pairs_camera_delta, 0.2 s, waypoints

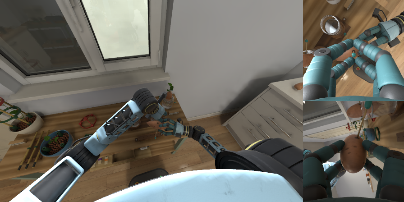R 59 154 628, -98 -17 13, -5 78 62, 27, tips 19 -21 130, 19 22 130, -19 21 130, -19 -19 130. L 42 72 544, 28 33 90, 74 52 -42, 0, tips 19 6 131, 19 -6 131, -19 -4 129, -19 11 130. Base. Camera 767, 0 -62 -78

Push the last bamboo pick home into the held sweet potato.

R: position x=+0 y=+0 z=+0 rotation rx=+0.1 ry=-0.1 rz=+0.1 grip=-15 thumb thumb_x=-2 thumb_y=+17 thumb_z=-6 index index_x=+5 index_y=-29 index_z=-13 middle middle_x=+5 middle_y=-28 middle_z=-13 ring ring_x=+6 ring_y=+25 ring_z=-12 | L: position x=-1 y=-4 z=-6 thumb thumb_x=+0 thumb_y=+7 thumb_z=+0 index index_x=+0 index_y=-5 index_z=-1 middle middle_x=+0 middle_y=-9 middle_z=+1 ring ring_x=+0 ring_y=+7 ring_z=+1
